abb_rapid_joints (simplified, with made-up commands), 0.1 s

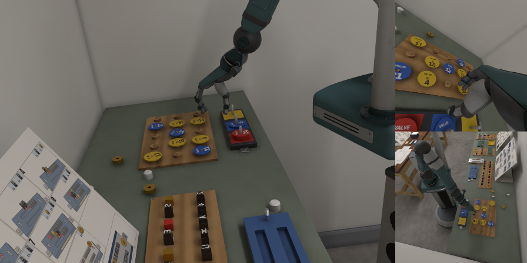R joints -42 24 128 -9 0, 413 335 77, 0 0 -100, 74 67 0, 56, tips 15 11 124, 21 82 125, 4 82 125. Torso joints 683. Base. Camera -568 743 508, 85 -30 -42, -38 -92 -11
MoveAbsJ [-41.7,24.2,127.8,-8.9,-0.2], v10, fine, tool0;
g_MoveTo 55.5;
Set_thumb [15.2,11.4,124.2];
Set_index [20.8,81.9,125.3];
Set_middle [3.8,81.9,125.2];
Set_torso [682.8];
Set_base [0.0,0.0,0.0];

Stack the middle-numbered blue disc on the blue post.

MoveAbsJ [-44.9,29.6,117.7,-4.1,0.0], v500, fine, tool0;
g_MoveTo 55.3;
Set_thumb [15.4,11.3,124.3];
Set_index [20.8,81.7,125.3];
Set_middle [3.8,81.6,125.1];
